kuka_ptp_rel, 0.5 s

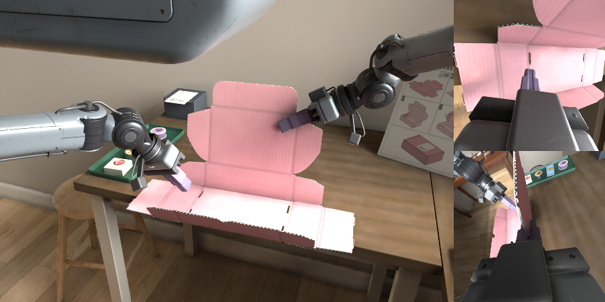R joints 51 33 -74 65 -54 35 28, 490 -73 904, -15 87 -48, 98 5 -21, 7. L joints -20 16 -13 103 -29 -43 43, 364 131 773, 42 -36 -83, -15 -93 33, 0. Torso joints 678. Base. Camera -336 -243 1289, 82 31 -48, 35 -94 -1

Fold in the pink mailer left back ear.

R: PTP_REL {A1 -0.01, A2 0.08, A3 0.01, A4 0.07, A5 -0.02, A6 -0.01, A7 0.00}
R: GRIP(0.4)
L: PTP_REL {A1 4.69, A2 5.09, A3 11.97, A4 -14.12, A5 -13.20, A6 30.08, A7 8.55}
L: GRIP(0.2)
